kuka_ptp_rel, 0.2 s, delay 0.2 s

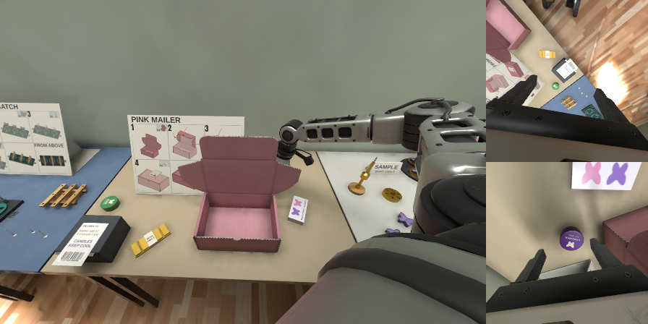R joints 69 73 -93 92 88 -59 -28, 428 -398 69, 11 13 -99, -73 69 1, 86. L joints 134 32 -114 82 126 -97 45, 458 176 444, 0 0 -100, 0 100 0, 110. Torso joints 474. Base. Head -34 41. Camera 110 -47 555, 62 -42 -66, -56 -83 0

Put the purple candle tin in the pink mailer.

R: PTP_REL {A1 -2.15, A2 -2.21, A3 -0.56, A4 -2.10, A5 -0.64, A6 2.61, A7 -0.76}
L: PTP_REL {A1 0.04, A2 0.08, A3 0.00, A4 0.10, A5 0.00, A6 0.01, A7 0.02}
